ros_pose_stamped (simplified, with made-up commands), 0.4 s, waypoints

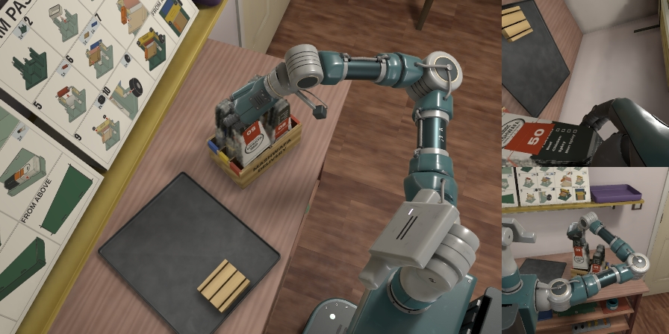R 536 -248 352, 53 -23 -81, 30 95 -7, 45, tips 15 16 124, 24 76 126, 7 75 125, -10 43 56, -22 41 51. Base. Camera 175 280 1317, 25 -38 -89, -87 -49 -4
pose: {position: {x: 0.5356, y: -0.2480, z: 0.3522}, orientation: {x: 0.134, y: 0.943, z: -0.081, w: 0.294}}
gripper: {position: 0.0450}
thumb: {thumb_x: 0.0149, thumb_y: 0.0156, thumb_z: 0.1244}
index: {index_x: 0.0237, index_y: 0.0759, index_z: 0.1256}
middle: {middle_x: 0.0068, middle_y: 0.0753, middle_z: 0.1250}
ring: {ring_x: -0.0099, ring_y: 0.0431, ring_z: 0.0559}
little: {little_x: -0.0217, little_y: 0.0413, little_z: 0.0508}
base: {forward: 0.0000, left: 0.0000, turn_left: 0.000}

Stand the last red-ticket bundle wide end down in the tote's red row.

pose: {position: {x: 0.5419, y: -0.2512, z: 0.3261}, orientation: {x: 0.139, y: 0.940, z: -0.073, w: 0.304}}
gripper: {position: 0.0302}
thumb: {thumb_x: 0.0155, thumb_y: 0.0286, thumb_z: 0.1231}
index: {index_x: 0.0228, index_y: 0.0674, index_z: 0.1247}
middle: {middle_x: 0.0066, middle_y: 0.0710, middle_z: 0.1242}
ring: {ring_x: -0.0102, ring_y: 0.0425, ring_z: 0.0561}
little: {little_x: -0.0213, little_y: 0.0414, little_z: 0.0508}
